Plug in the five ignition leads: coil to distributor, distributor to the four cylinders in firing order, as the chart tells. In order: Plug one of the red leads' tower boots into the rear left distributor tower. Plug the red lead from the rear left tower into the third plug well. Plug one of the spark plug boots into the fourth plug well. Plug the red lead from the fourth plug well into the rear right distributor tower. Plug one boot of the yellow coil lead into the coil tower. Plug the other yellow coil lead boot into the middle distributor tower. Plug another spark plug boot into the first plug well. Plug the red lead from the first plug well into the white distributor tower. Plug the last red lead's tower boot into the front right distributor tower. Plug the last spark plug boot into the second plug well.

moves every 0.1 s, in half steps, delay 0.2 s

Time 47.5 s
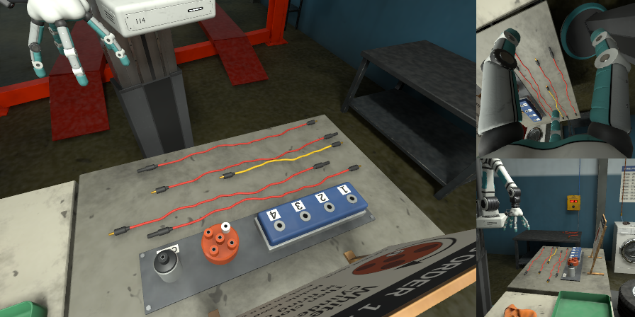C548 R411559385500600500578500563158t500410647i585472647m553573647r447573647l415472647e422430461

hold
B502504495
B506515482
B511530465
R509498504 B516542451
B520549443
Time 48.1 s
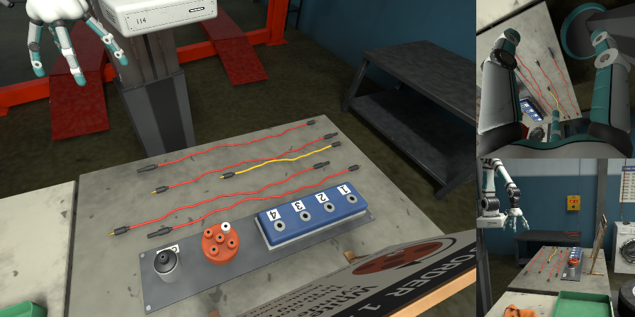C548 R411559386500600500580500560158t500410647i585472647m553573647r447573647l415472647e425430462

B521551440
B519548443
B516541451
B512529465
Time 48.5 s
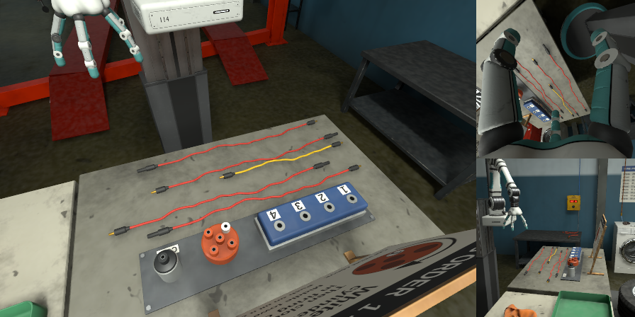C548 R419559394500600500589500545158t500410647i585472647m553573647r447573647l415472647e443430466

B506514482
hold
hold
hold
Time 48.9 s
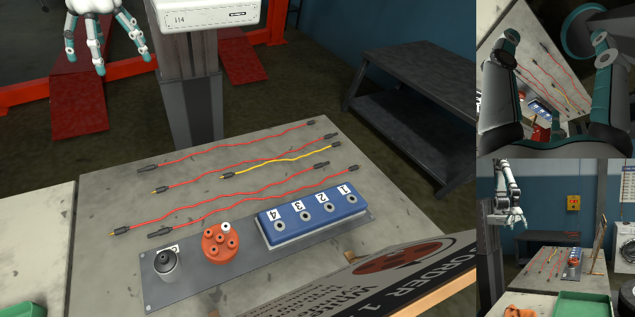C548 R423559396500600500593500537158t500410647i585472647m553573647r447573647l415472647e455430466

hold
hold
hold
hold
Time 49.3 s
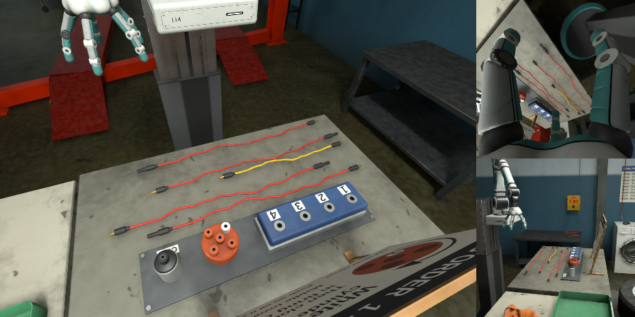C548 R422559397500600500593500537158t500410647i585472647m553573647r447573647l415472647e455430467

hold
Ri501500500l499500500
Ri506498497l494498497
Ri513496493l487496493
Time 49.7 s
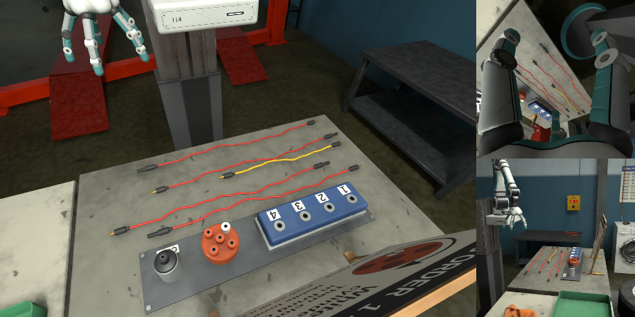C548 R422559397500600500593500537158t500410647i586472647m553573647r447573647l414472647e455430467

Ri517494490l483494490
Ri518494489l482494489
Ri515495489l485495489
Ri510497492l490497492
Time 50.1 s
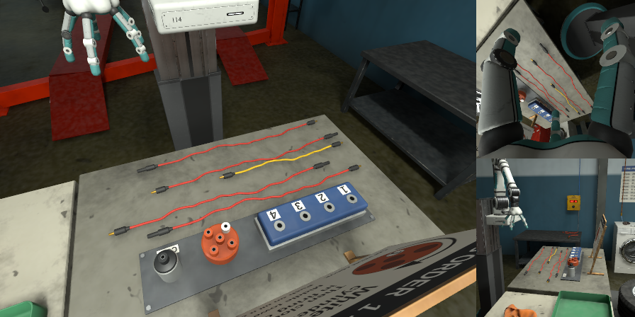C548 R422559397500600500593500537158t500410647i600467639m553573647r447573647l400467639e455430467

hold
hold
R525510498503498498500t500502500m499498500r501498500
R552520495508496497500t500506500m497495500r503495500
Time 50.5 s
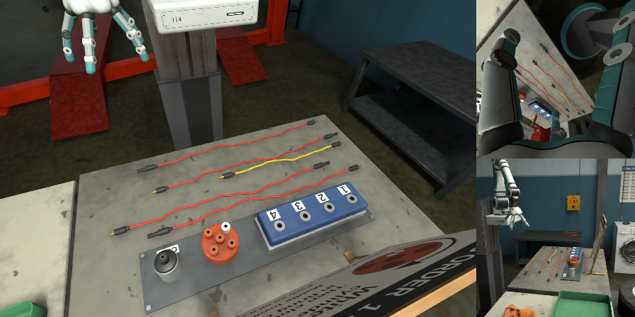C548 R422559397500600500593500537158t500410647i613463629m553573647r447573647l387463629e455430466

R580532492511496498500t500509500m495493500r505493500
R602540489514498496500t500510500m494492500r506492500
R614546489515500498500t500509500m494492500r506492500
R616546488514504500500t500507500m494492500r506492500
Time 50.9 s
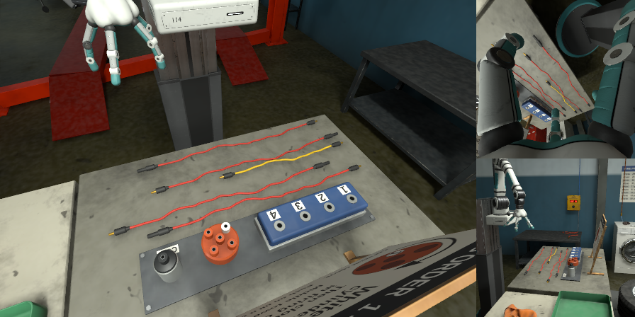C548 R435565396501600507592496539148t500418647i613463629m548566647r452566647l387463629e454431463

R618546488515508502500t500506500m494492500r506492500
R619548490513512506500t500505500m494491500r506491500
R619548490510516508500t500506500m494491500r506491500
R618546488508522509500t500507500m493491500r507491500
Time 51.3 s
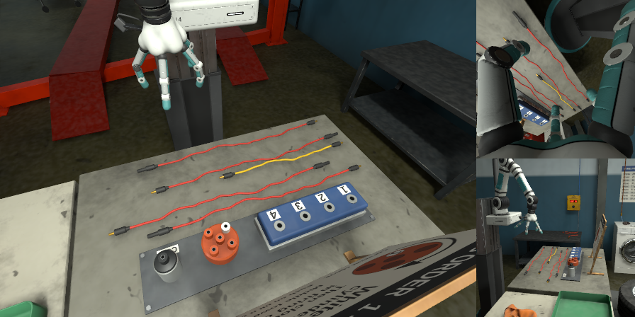C548 R464576394498598520594495533122t500429647i613463629m540555647r460555647l387463629e459435443

R618546488505526511500t500508500m493491500r507491500
R619548490500528512500t500508500m493491500r507491500
R618548491499532513500t500508500m493491500r507491500
R618546491496536512500t500508500m493491500r507491500
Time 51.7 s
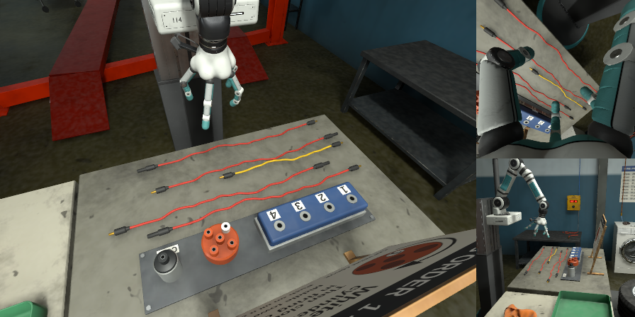C548 R487586392493597524598502519100t500437647i613463629m533545647r467545647l387463629e470440432

R618546491493540512500t500508500m493491500r507491500
R618546491490542511500t500509500m493491500r507491500
R617546490489544509500t500510500m493490500r507491500
R617546490488546508500t500511500m493490500r507490500
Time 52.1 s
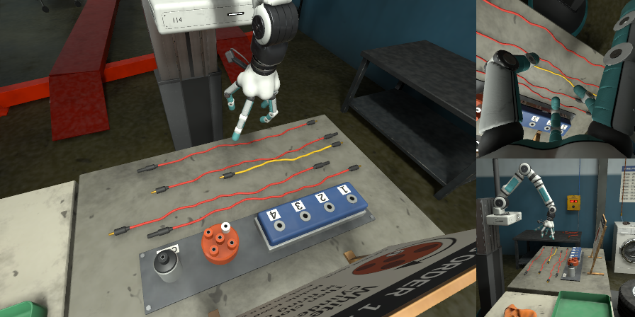C548 R514596390489597523599513491075t500447647i613463629m525534647r475534647l387463629e486450424

R617546490489548505500t500511499m493490499r507490499
R617546490488548503500t500511499m496495499r504495499
R617544490487548501500t500511500m497495500r503495500
R617544490487548499500t500511500m498497500r502497500
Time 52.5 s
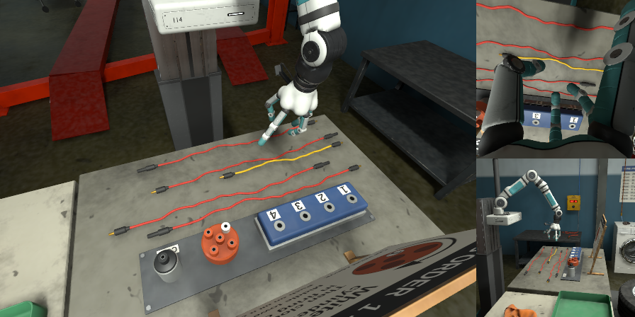C548 R540607388490598519588518457048t500461647i613463629m516523647r484523647l387463629e503462420

R617546490488546496500t500508500m500499500r500499500
R615546491490544495500t500507497i499500501m495493497r505493497l501500501
R615546491490542492500t500501500i500500499m500499500r501499500l500500499
R617546490491538489500t500502501
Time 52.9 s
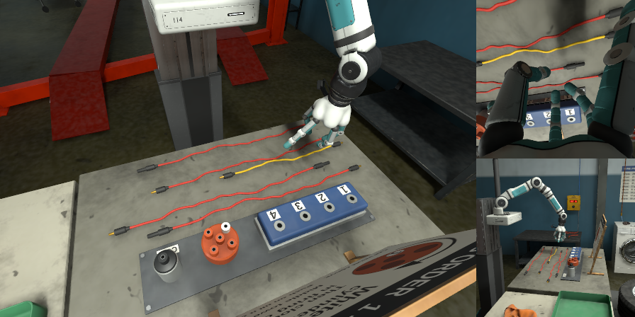C548 R566617386495599513568513428035t500473646i613463629m514520647r485520647l387463629e516476420

R614546489491534489500t500505498i499500500m497497498r502497498l501500500
R607546489491532487500t500500501i502499498m501501500r499501500l498499498
R588550493494526487500t500499501i502499498l498499498
R565550494495518489500
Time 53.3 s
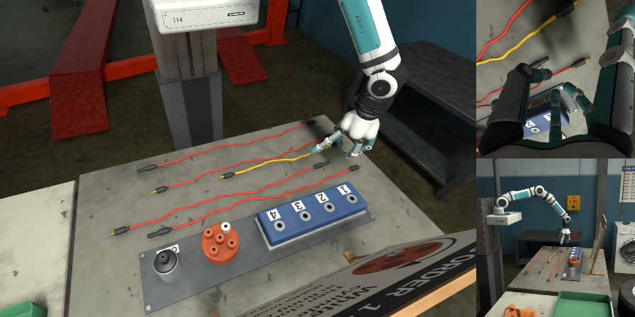C548 R595630384504600507544504410026t500478645i608464633m512516645r488517645l392464633e528499422

R536546496i504499496l496499496
R513538499
R502522499498502497500
Ri503499498l497499498
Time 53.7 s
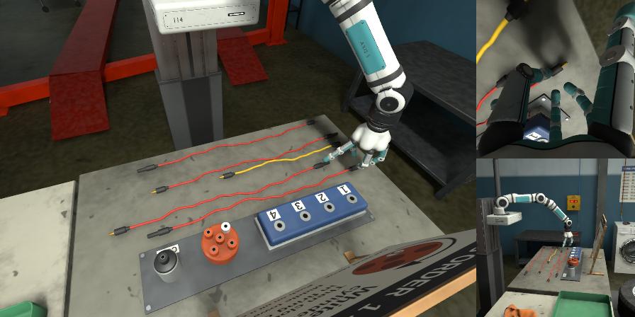C548 R604639383509600504537501407031t500476647i609464633m514519646r486519646l391464633e531511423

hold
Ri503499497l497499497
hold
hold
